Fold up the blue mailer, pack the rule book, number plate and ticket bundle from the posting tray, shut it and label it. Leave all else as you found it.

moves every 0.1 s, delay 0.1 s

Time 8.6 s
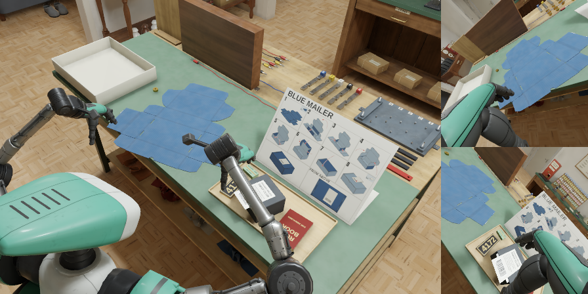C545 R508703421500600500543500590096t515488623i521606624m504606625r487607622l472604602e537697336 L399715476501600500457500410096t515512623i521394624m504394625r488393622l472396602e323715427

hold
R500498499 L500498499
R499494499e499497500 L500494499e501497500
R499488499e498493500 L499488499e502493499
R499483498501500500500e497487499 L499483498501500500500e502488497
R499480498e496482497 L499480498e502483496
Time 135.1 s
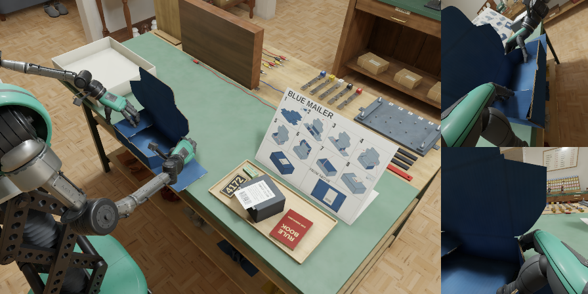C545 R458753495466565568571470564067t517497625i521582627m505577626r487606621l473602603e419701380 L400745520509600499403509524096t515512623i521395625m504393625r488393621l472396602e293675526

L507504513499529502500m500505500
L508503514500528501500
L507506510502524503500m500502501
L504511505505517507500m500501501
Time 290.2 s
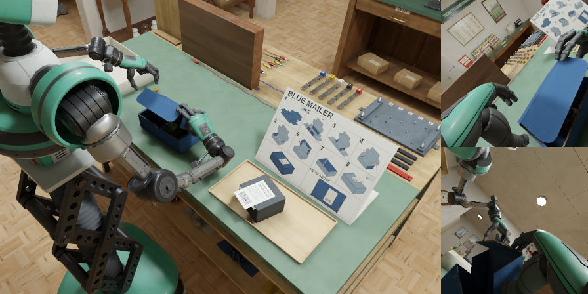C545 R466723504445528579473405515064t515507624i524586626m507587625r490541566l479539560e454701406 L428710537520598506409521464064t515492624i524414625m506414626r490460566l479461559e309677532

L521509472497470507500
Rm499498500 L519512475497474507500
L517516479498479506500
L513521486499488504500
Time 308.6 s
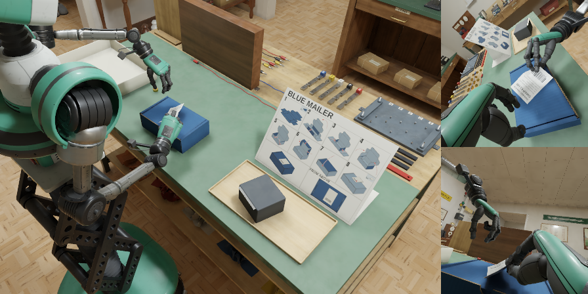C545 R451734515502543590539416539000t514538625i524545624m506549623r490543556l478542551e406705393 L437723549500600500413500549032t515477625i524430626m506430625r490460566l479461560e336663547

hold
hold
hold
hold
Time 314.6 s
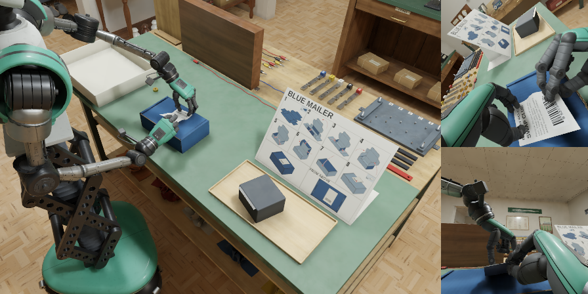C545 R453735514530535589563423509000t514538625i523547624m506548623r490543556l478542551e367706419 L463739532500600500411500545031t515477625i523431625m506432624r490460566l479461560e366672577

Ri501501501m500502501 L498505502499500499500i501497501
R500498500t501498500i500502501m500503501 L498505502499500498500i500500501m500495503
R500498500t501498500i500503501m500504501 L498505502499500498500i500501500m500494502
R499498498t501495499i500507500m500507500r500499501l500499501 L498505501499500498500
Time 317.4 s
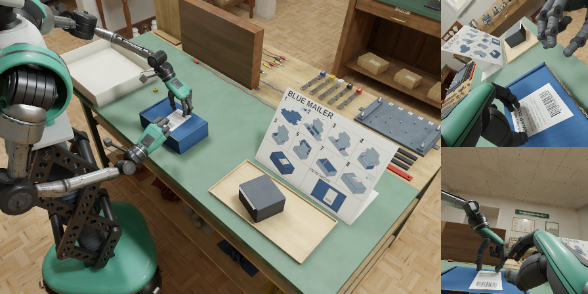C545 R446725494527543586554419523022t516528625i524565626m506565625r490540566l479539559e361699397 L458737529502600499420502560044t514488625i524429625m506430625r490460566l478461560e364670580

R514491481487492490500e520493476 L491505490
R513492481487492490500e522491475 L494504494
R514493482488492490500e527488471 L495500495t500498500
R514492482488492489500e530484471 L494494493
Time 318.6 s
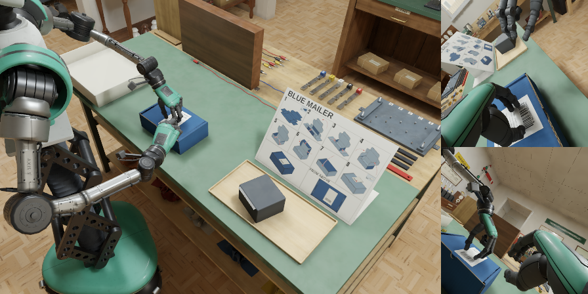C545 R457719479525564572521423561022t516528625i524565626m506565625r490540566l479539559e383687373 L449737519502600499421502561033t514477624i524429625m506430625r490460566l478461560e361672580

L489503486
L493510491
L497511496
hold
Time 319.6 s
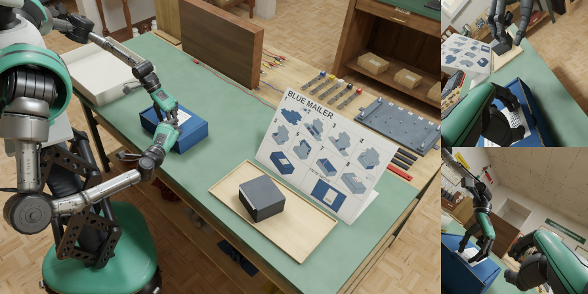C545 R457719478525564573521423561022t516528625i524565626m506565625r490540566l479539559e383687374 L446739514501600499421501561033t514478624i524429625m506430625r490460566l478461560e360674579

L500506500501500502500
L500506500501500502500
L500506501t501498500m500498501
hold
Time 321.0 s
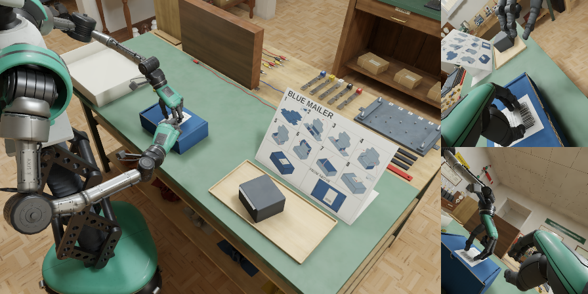C545 R457719479525564573521423561022t516528625i524565626m506565625r490540566l479539559e383687373 L450739519499600500421499562032t515476624i524429626m506429625r490460566l478461560e362673579

hold
L498506502501499501500i500498500
hold
Lm500498501
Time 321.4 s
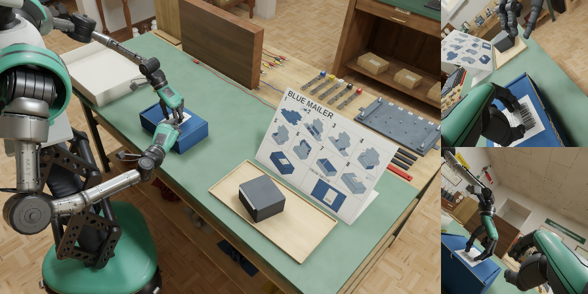C545 R457719478525564573520423561022t516528625i524565626m506565625r490540566l479539559e383687374 L451739519500600500421500561031t515476624i524431625m506431625r490460566l478461560e362673579

Lt500501500i500498500
L499503503
L500496504i500498501m501498502
L505493509i500498501
L512494515500500500500i500501500e505492503
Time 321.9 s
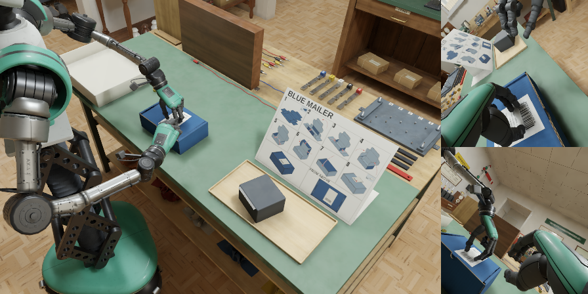C545 R457719478525564573521423561022t516528625i524565626m506565625r490540566l479539559e383687373 L450739519499600501421499561033t515477624i524429625m506429625r490460566l478461560e362673579

L513501515m500501499
L508509509m499501499
L502511503
hold
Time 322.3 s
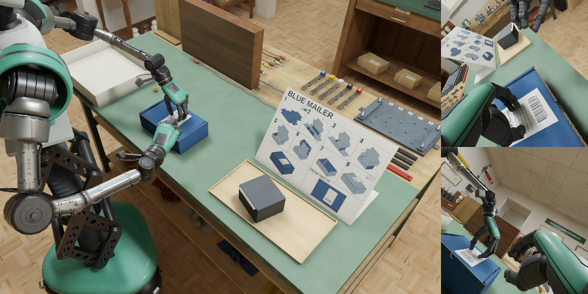C545 R457719479525564573521423561022t516528625i524565626m506565625r490540566l479539559e383688373 L455739524499600500421499561032t515477624i524430625m507430625r490460566l478461560e364671579

L498507502501500501500
hold
Li500499501m500498501
L496498504t500507500i500492501m500491501
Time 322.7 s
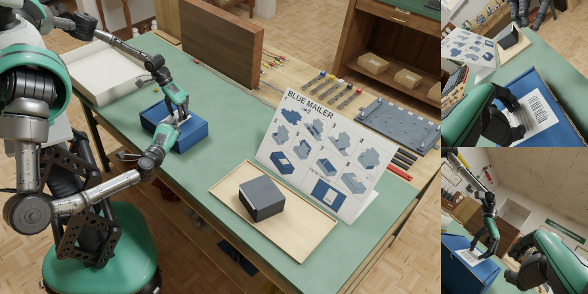C545 R457719478525564573520423561022t516528625i524565626m506565625r490540566l479539559e383688373 L455739524500600501421500562031t515477624i523430625m506431625r490460566l478461560e364671579

L490481506500499501500t500514500i500484500m500483501
L481470510500497500500t500514500i500483499m500481500
L469469515500496500500t500508500i500492500m500491500
L460476520500495500500i500499500m500499500
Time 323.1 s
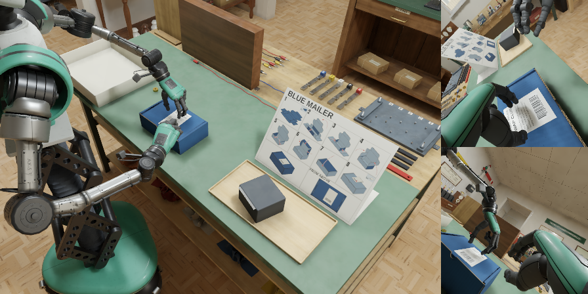C545 R458719479525564573521423561022t516528625i524565626m506565625r490540566l479539559e383688373 L451733526500600500420500560058t515488624i524416625m506416626r490460566l478461560e360669583

L456479522500495500500m500503500
L456480522500495500500i500502500m500503500
L456480522499495501500
L456481522499495501500
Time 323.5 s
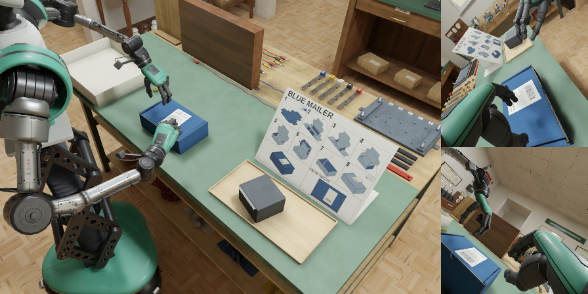C545 R457719478525564573521423561022t516528625i524565626m506565625r490540566l479539559e383688373 L434723535501600501416500554061t515491624i523415625m506415625r490460566l478461560e342662591

L456480522500495501500
L464484517500496501500
L481492508
L495498502
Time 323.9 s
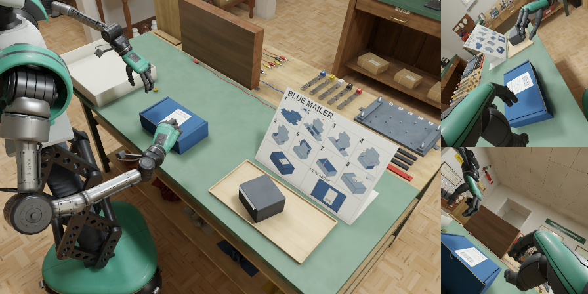C545 R457719479525564573521423561022t516528625i524565626m506565625r490540566l479539559e383688373 L418716544501600500412500548060t515491624i523416625m506416626r490460566l478461560e323651594

hold
hold
hold
hold
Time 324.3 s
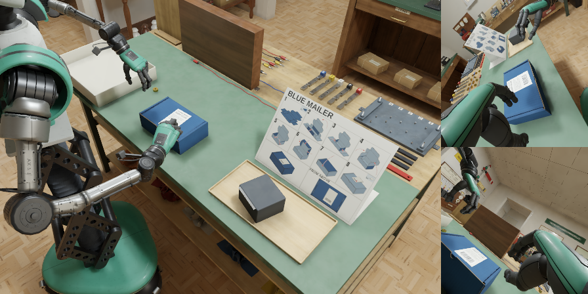C545 R458719478525564573521423561022t516528625i524565626m506565625r490540566l479539559e383688373 L417715544500600500412500548060t515491624i523416625m506416626r490460566l478461560e321650594

hold
hold
hold
hold
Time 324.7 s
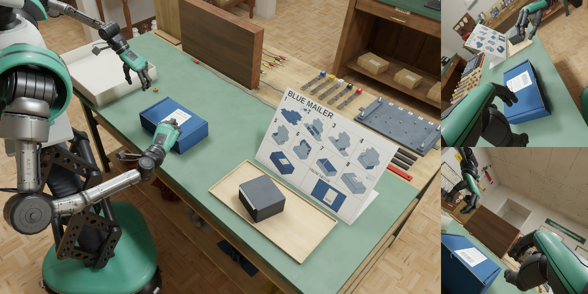C545 R457719478525564573521423561022t516528625i524565626m506565625r490540566l479539559e383688373 L416715544500600500412500548060t515491624i523416625m506416626r490460566l478461560e321650594

hold
hold
hold
hold
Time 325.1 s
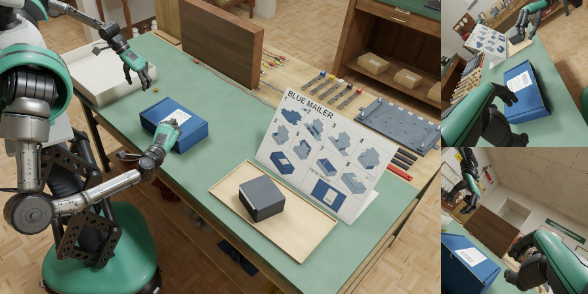C545 R457719478525564573521423561022t516528625i524565626m506565625r490540566l479539559e383688373 L416715544500600500412500548060t515491624i523416625m506416626r490460566l478461560e321650594

hold
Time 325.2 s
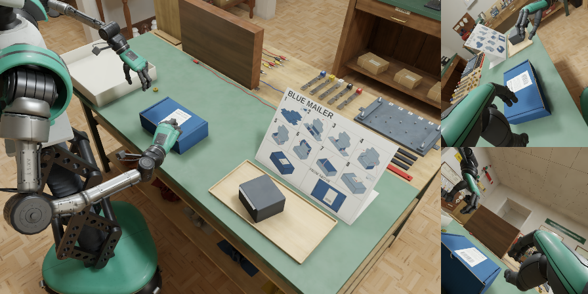C545 R457719478525564573521423561022t516528625i524565626m506565625r490540566l479539559e383688373 L416715544500600500412500548060t515491624i523416625m506416626r490460566l478461560e321650594

hold
L500500500
done
